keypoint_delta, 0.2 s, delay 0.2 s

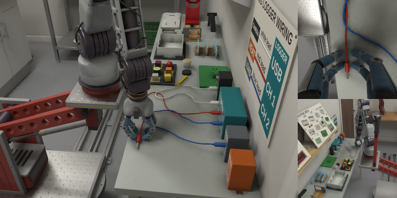R -42 629 747, 1 100 3, 99 0 -12, 20, tips 19 -19 147, 18 18 146, -18 17 146, -18 -17 146. Base. Camera 644, -1 55 83, 100 2 0

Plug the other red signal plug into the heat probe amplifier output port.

R500502500509500501489500503t500506500i500495500m500496500r500503500
